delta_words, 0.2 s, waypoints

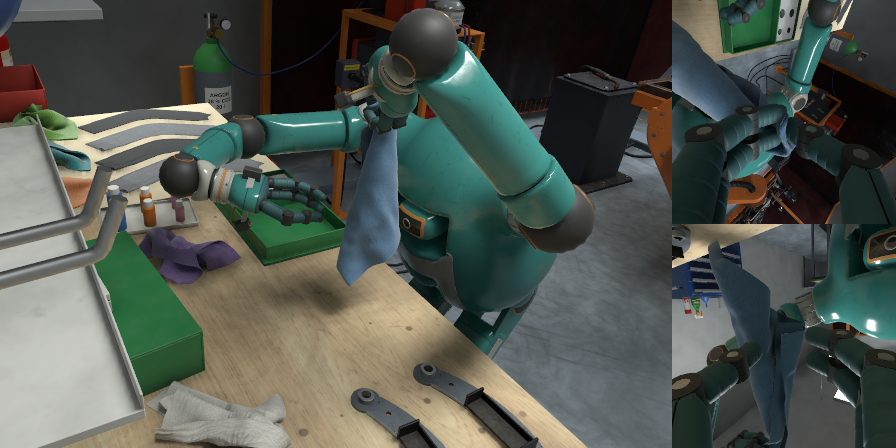R -1 473 850, 98 18 -4, 5 -1 100, 35, tips 0 -27 145, 12 25 147, -12 26 146. L 77 265 802, -11 57 81, -42 -77 48, 0, tips 0 6 144, 12 -9 146, -12 -9 145. Base. Camera 654, 4 51 86, 100 -7 0

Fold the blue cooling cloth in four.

R left 2 away 1 tipaway 0 close 1t500500500i500500500m500500500 L left 1 near 1 ccw 2 tipright 1t500491496i500507497m500506498
